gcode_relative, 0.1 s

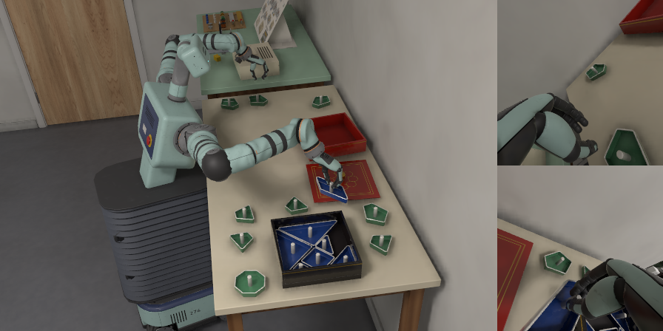R 459 -548 931, 1 2 -100, 60 -80 -1, 4, tips 13 32 105, 18 48 105, 3 49 106. L 559 292 927, 0 0 -100, -98 18 0, 22, tips 13 -22 104, 18 -56 105, 3 -57 106. Base. Camera -193 -1687 1924, 26 78 -57, 93 -37 -7

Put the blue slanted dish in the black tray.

T1 G91 G1 X-9.3 Y-15.5 Z-1.0 A0.0 B0.0 C-6.3 S0.0
T2 G91 G1 X0.0 Y0.0 Z0.0 A0.0 B0.0 C0.0 S22.2
